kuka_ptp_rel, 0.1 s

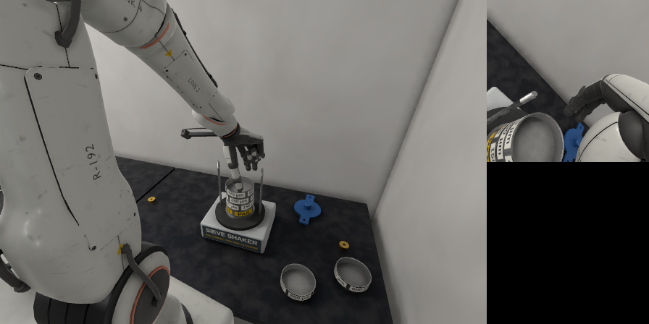R joints -12 0 130 -49 23 29, 559 56 252, 1 -25 -97, 99 16 -3, 114, tips 21 -2 177, 34 134 178, 9 134 178, -14 57 86, -31 57 77. Torso joints 583. Base. Camera -13 -227 671, 77 39 -50, 45 -89 0

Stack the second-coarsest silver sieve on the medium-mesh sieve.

PTP_REL {A1 2.16, A2 0.26, A3 -0.60, A4 5.45, A5 -0.31, A6 -6.84}
GRIP(114.9)
SET_ring({ring_x 0.1, ring_y -0.7, ring_z 1.3})
